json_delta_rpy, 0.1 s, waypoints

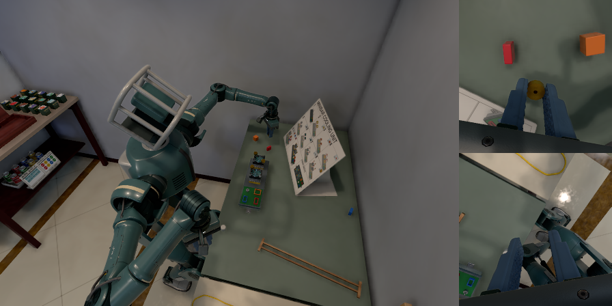R 302 -278 274, 0 0 -100, -74 -67 1, 31. L 410 535 85, 1 0 -100, -54 84 0, 19. Base. Camera 492 -600 1011, -20 69 -69, 97 26 -2

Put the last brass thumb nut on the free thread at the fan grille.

{"right": {"position": {"x": 0.1, "y": -0.5, "z": 0.0}, "rotation": {"roll": 0.1, "pitch": -0.1, "yaw": 0.4}}, "left": {"position": {"x": 4.6, "y": -133.3, "z": 30.0}, "rotation": {"roll": 0.0, "pitch": 0.1, "yaw": 21.9}, "grip": 0.00}}
